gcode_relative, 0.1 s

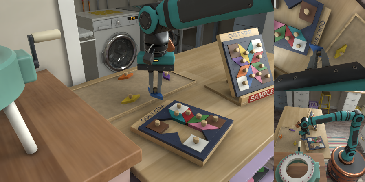R 735 138 85, 0 1 -100, 56 83 1, 13. Base. Camera 185 498 418, 78 -41 -46, -48 -88 -3

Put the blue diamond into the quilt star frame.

G91 G1 X-24.4 Y-1.5 Z0.0 A0.0 B0.0 C-0.6 S0.0
